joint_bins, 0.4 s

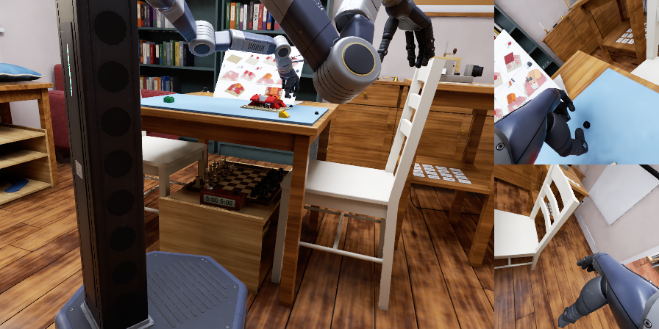R joints 60 47 -44 114 32 -106 21, 464 -344 930, 0 0 -100, 97 -26 0, 96, tips 15 -12 123, 21 106 124, 4 106 125, -13 107 122, -28 104 102. L joints 18 63 -64 42 23 -57 52, 730 227 765, 6 3 -100, -93 -37 -7, 22, tips 16 -21 106, 17 -72 107, 6 -44 74, -10 -40 66, -21 -39 60. Torso joints 497. Base. Camera -354 -759 912, 63 72 -30, 76 -64 5

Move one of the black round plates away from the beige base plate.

128 128 128 128 128 128 128 255 128 128 128 128 128 128 128 128 128 128 128 128 128 128 128 126 126 128 126 125 130 131 58 128 128 128 128 128 128 128 128 128 128 128 128 128 128 128 128 128 128 128
